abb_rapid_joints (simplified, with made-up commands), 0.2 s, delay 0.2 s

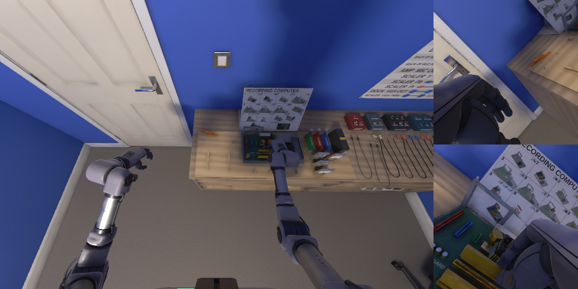R joints 11 8 73 10 -41 -3, 562 -334 84, 11 0 -99, 99 -1 11, 0, tips 14 39 124, 21 53 126, 5 53 125, -12 42 56, -28 40 51. L joints -8 30 123 31 -73 1, 431 342 246, 0 0 -100, -97 26 0, 32, tips 15 -23 124, 23 -71 125, 5 -70 125, -11 -40 66, -27 -38 59. Torso joints 776. Base. Head 0 66. Camera 220 0 926, 41 0 -91, 0 -100 0
T_ROB_R: MoveAbsJ [11.4,7.7,72.6,9.5,-41.1,-2.8], v10, fine, tool0;
T_ROB_R: g_MoveTo 0.0;
T_ROB_R: Set_thumb [14.0,38.9,123.5];
T_ROB_R: Set_index [20.9,53.1,125.7];
T_ROB_R: Set_middle [5.0,53.3,125.0];
T_ROB_R: Set_ring [-11.7,42.4,55.8];
T_ROB_R: Set_little [-27.6,39.7,51.5];
T_ROB_L: MoveAbsJ [-8.4,29.7,122.8,30.5,-73.1,1.5], v10, fine, tool0;
T_ROB_L: g_MoveTo 32.3;
T_ROB_L: Set_thumb [15.2,-23.1,124.2];
T_ROB_L: Set_index [22.6,-70.5,125.5];
T_ROB_L: Set_middle [5.0,-70.4,125.0];
T_ROB_L: Set_ring [-11.3,-39.9,65.6];
T_ROB_L: Set_little [-27.1,-37.9,59.0];
Set_torso [776.1];
Set_base [0.0,0.0,0.0];
Set_head [0.1,65.8];

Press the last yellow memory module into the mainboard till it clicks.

T_ROB_R: MoveAbsJ [11.4,7.8,71.8,10.2,-40.3,-3.1], v20, fine, tool0;
T_ROB_R: Set_thumb [20.9,77.8,100.0];
T_ROB_R: Set_index [19.0,29.7,113.8];
T_ROB_R: Set_middle [5.0,33.9,112.9];
T_ROB_R: Set_ring [-11.6,42.4,55.7];
T_ROB_R: Set_little [-27.2,38.9,52.1];
T_ROB_L: Set_thumb [15.8,-23.3,124.2];
T_ROB_L: Set_index [22.5,-70.5,125.5];
T_ROB_L: Set_middle [5.0,-71.0,125.0];
T_ROB_L: Set_ring [-11.5,-40.0,65.3];
T_ROB_L: Set_little [-27.5,-38.2,58.8];
